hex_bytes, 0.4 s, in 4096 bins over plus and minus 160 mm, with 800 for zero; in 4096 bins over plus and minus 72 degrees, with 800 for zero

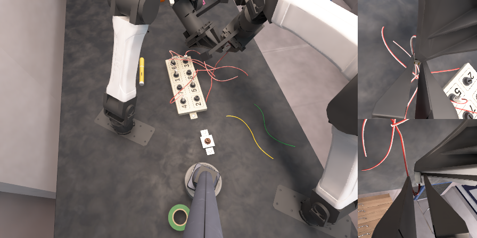R 152 462 480, 5 84 54, -71 -35 61, 17. L 141 476 493, 59 59 -55, -59 -15 -79, 10. Camera 593, 0 90 44, 100 0 0

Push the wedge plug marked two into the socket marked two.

8028118067F7801801FFF800800800800800800FFF
